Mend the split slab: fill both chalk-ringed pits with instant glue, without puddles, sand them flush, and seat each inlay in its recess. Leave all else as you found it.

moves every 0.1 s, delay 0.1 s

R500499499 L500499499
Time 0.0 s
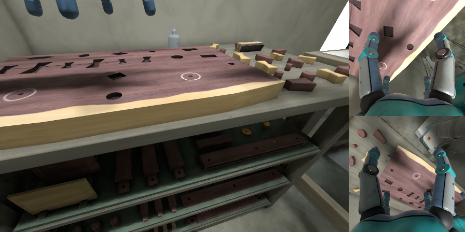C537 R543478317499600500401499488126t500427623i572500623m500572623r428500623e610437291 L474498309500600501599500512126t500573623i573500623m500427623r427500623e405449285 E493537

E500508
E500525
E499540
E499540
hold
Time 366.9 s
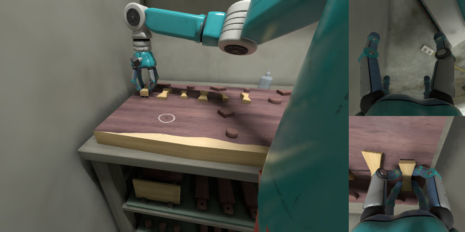C530 R473543376499600499435501576028t500480622i521500623m500521623r479500623e541497350 L449664148500600500561500579126t500573623i573500623m500427623r427500623e456542126 E448530

R501499500i494502498m495486494r515501494
Ri494502498m495486494r515501494
R500499500t499507497i494502498m495486494r515501493
Rt499506497i494502498m495486494r515502493
Rt499506497i494502498m495486494r515502493
Ri494502498m495486494r515502494
Rt499506498i494502498m495486494r515502494
R501500499t499506498i494502498m495486494r515502494
R501502499t499506498i494502498m495486494r515502493
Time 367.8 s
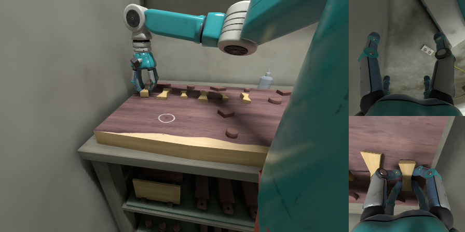C530 R473543376500600499435501576028t500480622i521500623m500521623r479500623e541498350 L449664148500600500561500579126t500573623i573500623m500427623r427500623e456542126 E448530

R500503500t499507497i494502498m495486494r515502493
R500503500t499506497i494502498m495486494r515502493
R501505499t499506497i494502498m495486494r515502493
R501504499t499506497i494502498m495486494r515502493
Rt499506498i494502498m495486494r515502494
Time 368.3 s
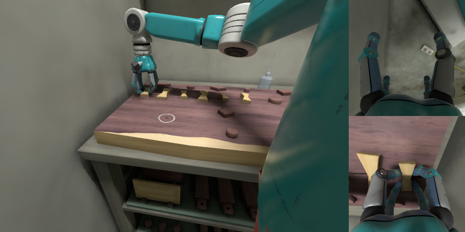C530 R473545376499600499435500576028t500480622i522500623m500521623r479500623e541499349 L449664148500600500561500579126t500573623i573500623m500427623r427500623e456542126 E448530

Rt499506498i494502498m495486494r515502494
Rt499506498i494502498m495486494r515502494
Rt499506497i494502498m495486494r515502493
Rt500503499i497501499m498493498r508501497
Rt500500499i499500500m500499500r501500500
Rt500498500i502500500m500502500r499500500
R501502500t500497500i503500500m500503500r497500500
Rt500496500i504500500m500504500r496500500
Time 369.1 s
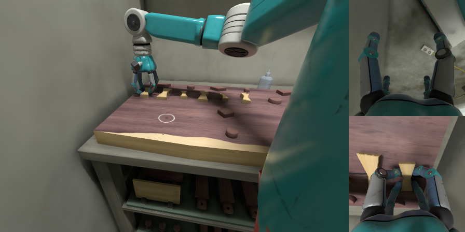C530 R473545376499600499435500576031t500478622i522500623m500522623r477500623e541499349 L449664148500600501561500579126t500573623i573500623m500427623r427500623e456542126 E448530

Rt500492500i509500500m500509500r491500500
Rt500489500i512500500m500512500r488500500
Rt500492501i512500501m500513501r488500501
Rt500497501i511500501m500511501r489500501
Rt500499501i508500501m500509501r492500501
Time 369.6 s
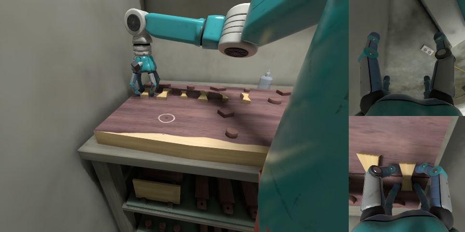C530 R473545376499600499435500576051t500467623i532500622m500532622r468500622e541499349 L449664149500600501561500579126t500573623i573500623m500427623r427500623e456542126 E448530

Ri505500501m500505501r496500501
R500501500t500503499i494500499m500495499r506500499
Rt500507498i487500498m500488498r513500498
R500500500t500509497i484500496m500484496r516500496
R501492500t500497501i501500501m500501501r499500501
R501477500
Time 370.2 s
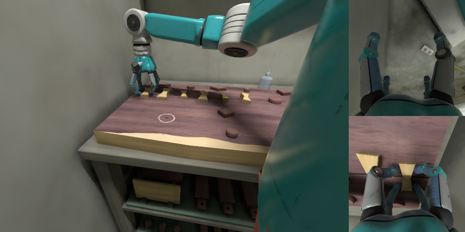C530 R473546376499600499435501576040t500473622i526500621m500527621r474500621e541499349 L449664148500600500561500579126t500573623i573500623m500427623r427500623e456542126 E448530

R501465498i509500503m500509503r490500503
R503460494i504500501m500504501r495500501e504478507
R508457489r498500500e513467510
R514456482e520461510
R518458476499501500500r501500500e525461507
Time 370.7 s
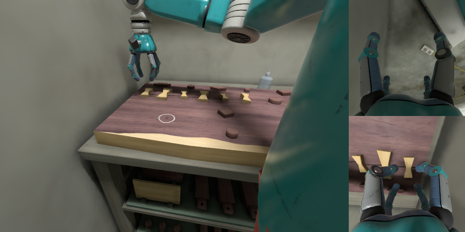C530 R475528373499600499435500576052t500467623i533500623m500533623r467500623e544488353 L449664148500600500561500579126t500573623i573500623m500427623r427500623e456542126 E448530

R520459473e523464504
R518463476e521474501
R514471481e514478500
R509482488e508483500
R504491495
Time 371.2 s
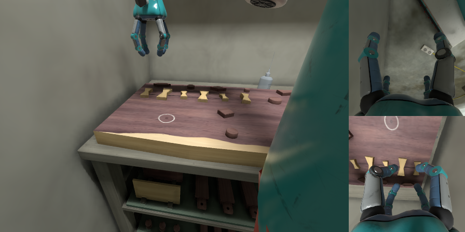C530 R484508361499600499435501576052t500467623i533500623m500533623r468500623e555471355 L449664148500600501561500579126t500573623i573500623m500427623r427500623e456542126 E448530

R501497499
hold
hold
hold
R513504500500501500500
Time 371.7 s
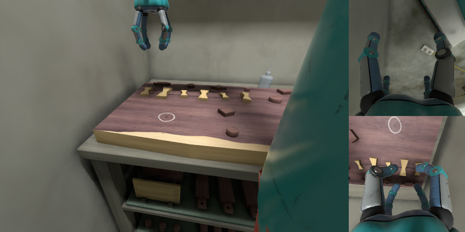C530 R485505359500600498435501576052t500467623i533500623m500533623r468500623e556468355 L449663148500600500561500579126t500573623i573500623m500427623r427500623e456541125 E448530

R528509500500502500500
R541513500500503500500
R547516500500504500500
R550517500500504500500
R551517501500504500500
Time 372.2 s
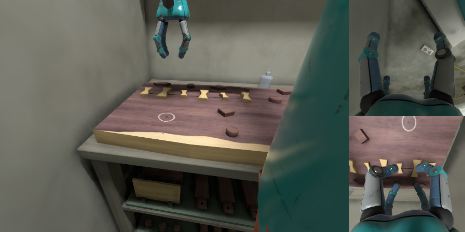C530 R501511360499600499439501579052t500467623i533500623m500533623r468500623e573465351 L449664148500600500561500579126t500573623i573500623m500427623r427500623e456541125 E448530

R551517501500504499500
R550517500500503499500
R550517500500503500500
R551517500500503500500
R550517500500503500500
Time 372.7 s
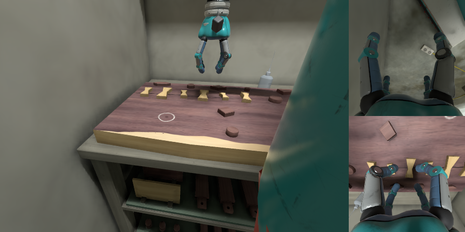C530 R529522360500600499445501583052t500467623i533500623m500533623r468500623e593444336 L449664148500600500561500579126t500573623i573500623m500427623r427500623e456541125 E448530

R550517500500504500500
R550517501500504500500
R548517501500503500500
R538518500500503499500
R526517500
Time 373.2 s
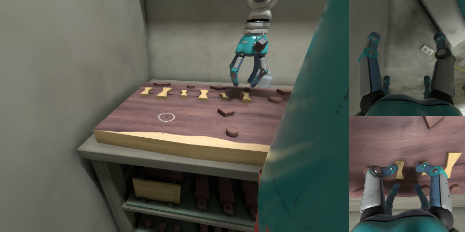C530 R556532361500600500450500587052t500467623i533500623m500533623r468500623e595430324 L449664148500600500561500579126t500573623i573500623m500427623r427500623e455541125 E448530

R513510500
R504502500
hold
R500499500
hold
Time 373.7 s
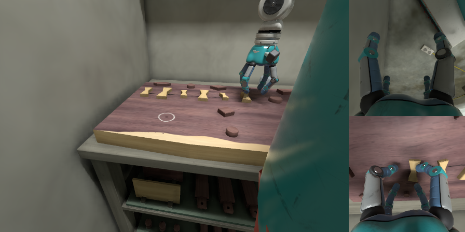C530 R563537361501600500452500588052t500467623i533500623m500533623r468500623e596430324 L449664148500600501561500579126t500573623i573500623m500427623r427500623e456541125 E448530

hold
hold
R499504500
R499510500
R499510501
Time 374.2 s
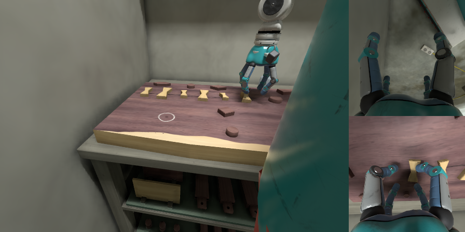C530 R563538361501600500452501588052t500467623i533500623m500533623r468500623e595431325 L449664148500600501561500579126t500573623i573500623m500427623r427500623e456541125 E448530

R500506501
R500504500
R500504500
hold
R501503500
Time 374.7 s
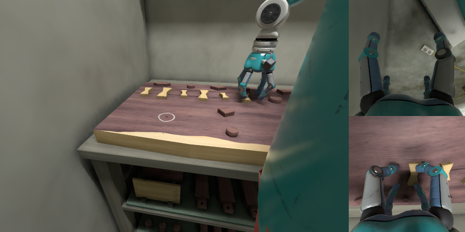C530 R563542362500600500452500587052t500467623i532500623m500533623r468500623e595433327 L449664148500600501561500579126t500573623i573500623m500427623r427500623e456541125 E448530

hold
hold
R501490500m500500501
R501476499
R499465496
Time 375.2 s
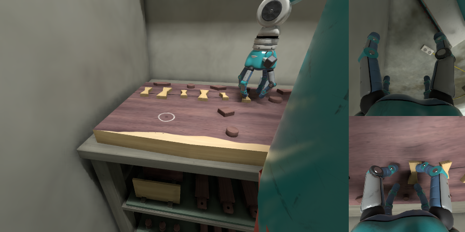C530 R563539361500600500452500588052t500467623i533500623m500533623r468500623e595432326 L449663148500600500561500579126t500573623i573500623m500427623r427500623e455541125 E448530

R498460492
R498455489
R498453486500501500500
R498458486
R498469489e508491478
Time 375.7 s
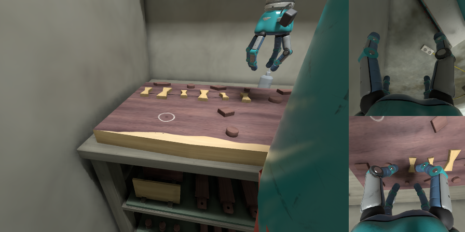C530 R562516356501600500452500588052t500467623i533500623m500532623r468500623e596420311 L449664148500600500561500579126t500573623i573500623m500427623r427500623e456541125 E448530

R499483495e508498490
hold
hold
hold
hold
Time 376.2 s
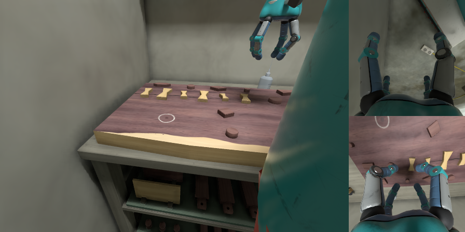C530 R562511354501600500452500588052t500467623i533500623m500532623r468500623e599418305 L449664149500600501561500579126t500573623i573500623m500427623r427500623e456542126 E448530

hold
hold
hold
hold
hold
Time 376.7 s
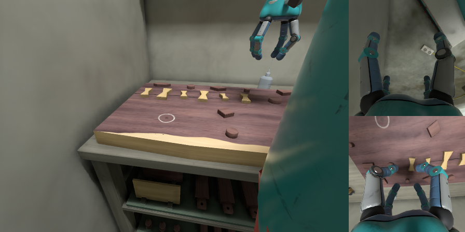C530 R562511354501600500452500588052t500467623i533500623m500532623r468500623e599418305 L449664148500600500561500579126t500573623i573500623m500427623r427500623e455542126 E448530

hold
hold
hold
hold
hold
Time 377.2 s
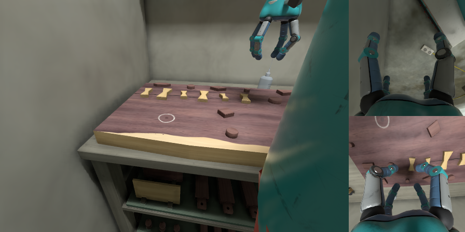C530 R562511354501600500452500588052t500467623i533500623m500532623r468500623e599418305 L449664148500600500561500579126t500573623i573500623m500427623r427500623e455542126 E448530

done
